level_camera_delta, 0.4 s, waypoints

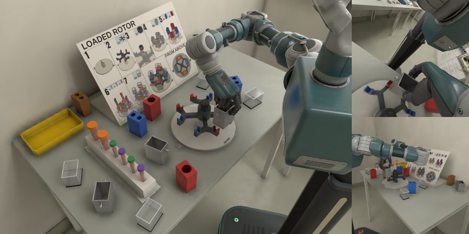R 158 641 687, 1 100 0, 73 -1 -68, 40, tips 15 19 124, 23 74 125, 7 74 125, -10 43 56, -22 41 51. Base. Camera 1583, -1 71 71, 100 1 0

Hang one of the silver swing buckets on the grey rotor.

R500506500500500500485t503531491i498484496m499485495r500499500l501499501 B500500500
